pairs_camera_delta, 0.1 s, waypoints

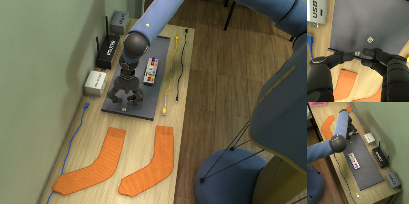R -132 0 1312, -14 61 78, 99 2 16, 19, tips 0 -21 159, 15 20 160, -15 20 160. Camera 1098, 8 -61 -79

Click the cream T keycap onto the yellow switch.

position x=-5 y=+17 z=+10 rotation rx=-0.1 ry=+2.1 rz=-2.4 grip=-1 thumb thumb_x=+0 thumb_y=+0 thumb_z=+0 index index_x=+0 index_y=+0 index_z=+0 middle middle_x=+0 middle_y=-1 middle_z=+0
